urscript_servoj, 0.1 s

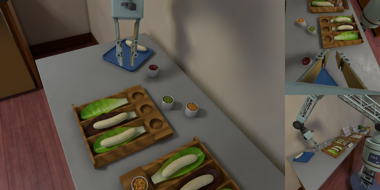R joints 53 54 85 -14 68 -28, 415 -646 123, -44 22 -87, 32 94 8, 33. Torso joints 232. Base. Camera -254 -346 689, 60 -34 -73, -46 -89 4
servoj([0.9323, 0.9479, 1.4765, -0.2440, 1.1955, -0.4803])
rq_move(208)
set_torso([0.232])
set_base([0.000, 0.000, 0.0000])

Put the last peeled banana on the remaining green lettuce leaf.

servoj([0.8973, 0.9973, 1.3525, -0.2651, 1.2579, -0.6255])
